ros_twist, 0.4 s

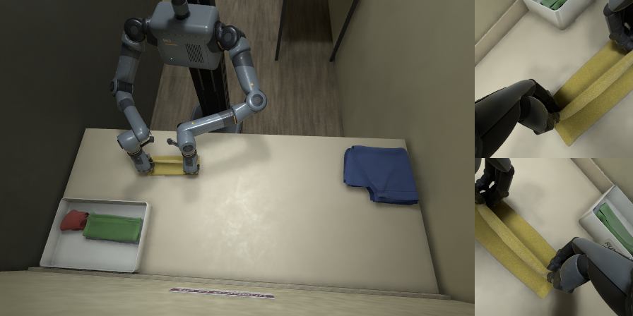R 593 -122 49, -40 -11 -91, 87 27 -42, 0, tips 18 41 122, 24 57 124, 6 57 124, -13 52 121. L 567 88 47, -42 -2 -91, -91 -4 42, 0, tips 17 -44 121, 25 -60 124, 6 -58 124, -13 -53 121. Base. Camera 964 430 1196, -37 -10 -92, -18 98 -4

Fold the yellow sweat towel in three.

right_twist: {linear: {x: -0.003, y: -0.004, z: 0.003}, angular: {x: 0.04, y: -0.17, z: 0.00}}
right_gripper: {position: 0.000}
right_thumb: {thumb_x: -0.006, thumb_y: -0.052, thumb_z: 0.027}
right_index: {index_x: 0.002, index_y: 0.033, index_z: 0.016}
right_middle: {middle_x: 0.000, middle_y: 0.017, middle_z: 0.009}
right_ring: {ring_x: -0.002, ring_y: 0.013, ring_z: 0.000}
left_twist: {linear: {x: -0.003, y: -0.002, z: 0.004}, angular: {x: 0.02, y: -0.16, z: 0.00}}
left_gripper: {position: 0.000}
left_thumb: {thumb_x: -0.008, thumb_y: 0.053, thumb_z: 0.024}
left_index: {index_x: 0.002, index_y: -0.026, index_z: 0.014}
left_middle: {middle_x: 0.000, middle_y: -0.015, middle_z: 0.006}
left_ring: {ring_x: 0.000, ring_y: -0.013, ring_z: 0.000}
cmd_vel: {linear: {x: 0.000, y: 0.000}, angular: {z: 0.000}}
